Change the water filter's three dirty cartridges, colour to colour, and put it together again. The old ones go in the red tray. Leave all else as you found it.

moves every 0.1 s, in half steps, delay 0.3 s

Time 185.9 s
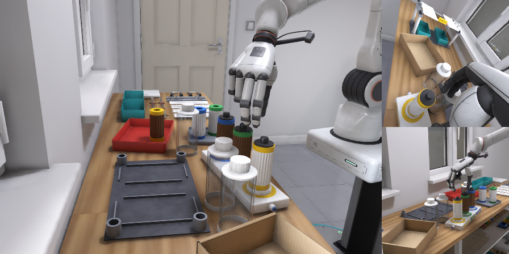C519 R546560456500600499452499412073t521519677i533613678m509614678r486557594l469556584e652462512

R492534527
R497524508
hold
hold
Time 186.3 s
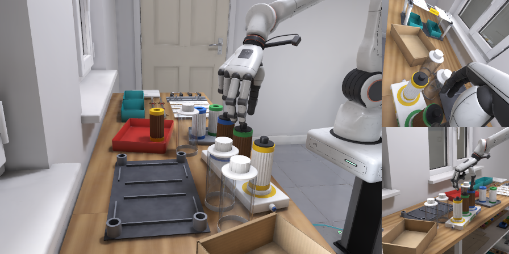C519 R541564469500600499446499416073t521519677i533613678m509614678r486557594l470555585e650462512

R502498502
hold
hold
hold
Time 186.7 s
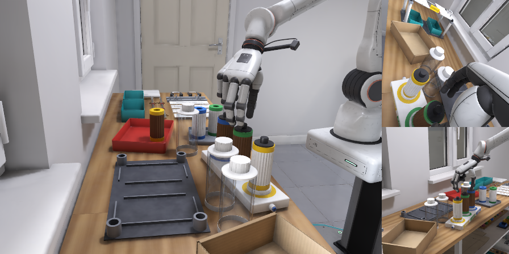C519 R540566470500600500446500416073t521519677i533613678m509614678r486557594l470555585e649462512

hold
R502500502
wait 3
R500524500
R502548500
R502556502
R502546502500502500500
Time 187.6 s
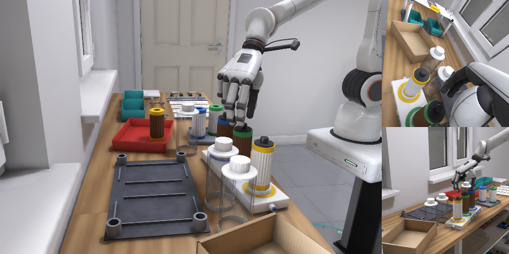C519 R541566470500600500446500416073t521519677i533613678m509614678r486557594l470555585e649462512

R502526502
hold
hold
hold
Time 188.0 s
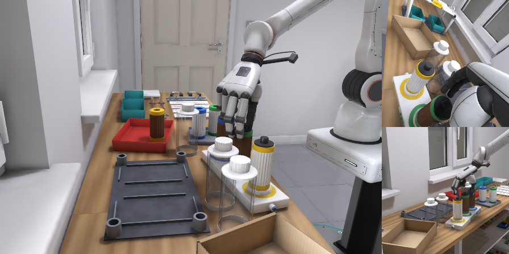C519 R541577470500600500445500416073t521519677i533613678m509614678r486557594l470555585e644462511

hold
R500500500500498500500t500506500i500494500m500494500
R500500500500496500500t500511500i500489500m500489500
Rt500512500i500488500m500488500
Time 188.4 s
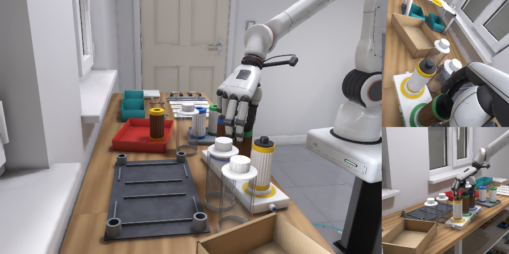C519 R541578470500600500445500417073t521519677i533613678m509614678r486557594l470555585e644462511

Rt500511500i500488500m500488500
Rt500497500m500488500
R502500502500502500500t501509498i500495498m499497498r500500498l500500498
R502500502t502524494i499492497m499495496r500500496l501500496
